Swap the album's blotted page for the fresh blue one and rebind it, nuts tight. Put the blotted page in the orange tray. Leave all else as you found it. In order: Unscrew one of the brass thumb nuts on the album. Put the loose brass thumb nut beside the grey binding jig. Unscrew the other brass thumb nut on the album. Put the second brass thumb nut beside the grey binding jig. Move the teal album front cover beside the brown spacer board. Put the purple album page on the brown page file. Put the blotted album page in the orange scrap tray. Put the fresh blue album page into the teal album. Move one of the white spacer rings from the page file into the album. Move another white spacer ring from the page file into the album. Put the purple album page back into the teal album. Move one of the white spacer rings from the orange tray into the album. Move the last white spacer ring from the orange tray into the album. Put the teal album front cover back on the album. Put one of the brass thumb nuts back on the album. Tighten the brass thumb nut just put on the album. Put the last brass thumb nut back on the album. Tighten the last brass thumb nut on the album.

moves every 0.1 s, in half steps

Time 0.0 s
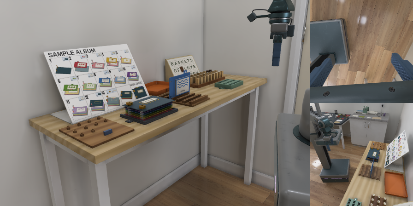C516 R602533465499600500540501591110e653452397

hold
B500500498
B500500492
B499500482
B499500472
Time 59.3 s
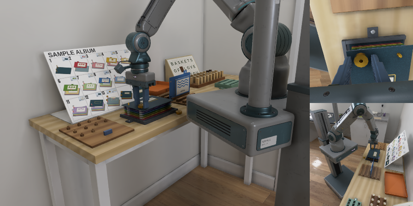C516 R486570472500600500435500576035e539445496

R500500500499628503500
R502498499500628500500
R501498497500628500500
R499500498498628501500
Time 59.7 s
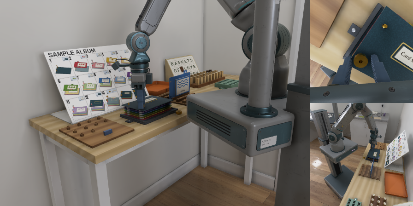C516 R486570472500600500519500598035e536440485

R500500500498628501500e491486460
R502500499498628501500
R502500499500626500500
R502500499500626500500
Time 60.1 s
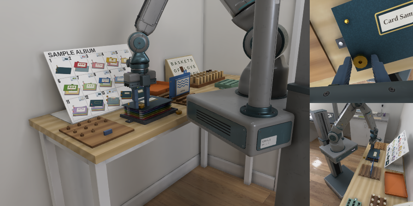C516 R486570472500600500588500547035e534437476

R502498499500628500500
R500498500500612500465
R502500499500528500500
R503502501500436500500e508504529
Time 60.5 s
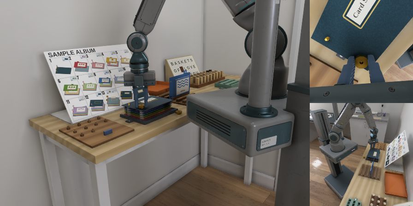C516 R486570472500600500600500502023e533436469

R501500502500382500500
R499500503500372500500
R499500503502370499500
R501500504502370499500
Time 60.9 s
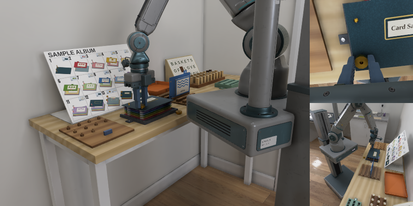C516 R486570471500600500562500579023e535437478

R502500503502372499500e512516552
R502500503502372499500
R502500503502372499500
R503500505502372499500
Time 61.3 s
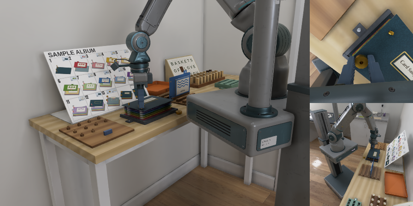C516 R486570471499600499477501597023e537441488

R502500506503372498500
R502500506503372498500e510528554
R502502506503372498500
R502502506502372499500
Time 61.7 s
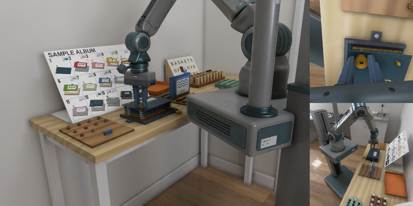C516 R486570471500600499410500543023e539446498

R502502506502370499500
R500502507502370499500
R500502507502372499500e511538548
R502502506503372498500
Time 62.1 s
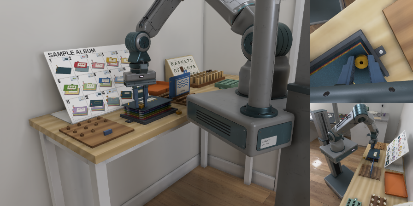C516 R486570471500600499410499457023e542453508

R501502504503372498500e508540543
R501502504503372498500
R499502503502372499500
R499502503502370499500e507540534
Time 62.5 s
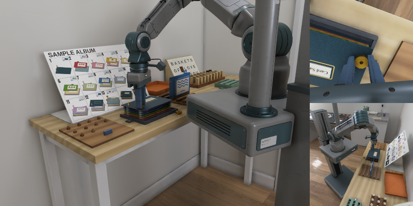C516 R486569471499600499477499403023e543460515

R501502502503370498500
R501502502503380498500e502538528
R501502502503422498500
R501502502502468499500
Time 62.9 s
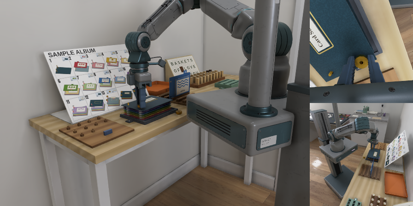C516 R486569471499600500544500410023e544467521

hold
hold
R500502500500550500512
R500502500500600500500
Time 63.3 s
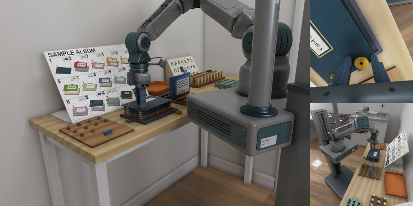C516 R486570471500600499525499403035e544467520

R500500500501626502500e494464470
R502498499499628503500
R503498501498628501500
R500498500498628501500
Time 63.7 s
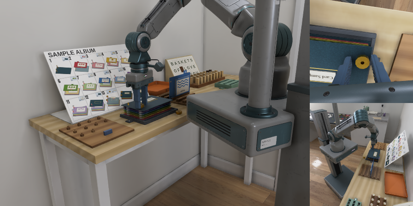C516 R486570471500600500440500420035e543459514

R499500498498628501500
R500500500499628503500e490464461
R502498499499628503500
R502500499498628501500
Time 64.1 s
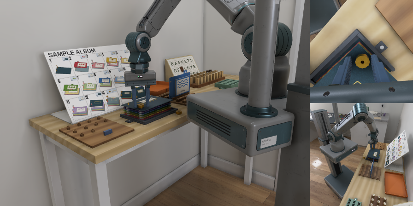C516 R486570471499600500400499496035e541451506

R500500500498628501500
R500500500500628500500
R500498500500628500500
R502498499498628501500
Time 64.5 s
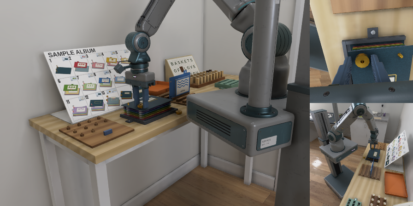C516 R486570472500600500435500576035e539445496

R500500500498628501500e492478457
R502500499498628501500
R502500499500628500500
R502498499500628500500
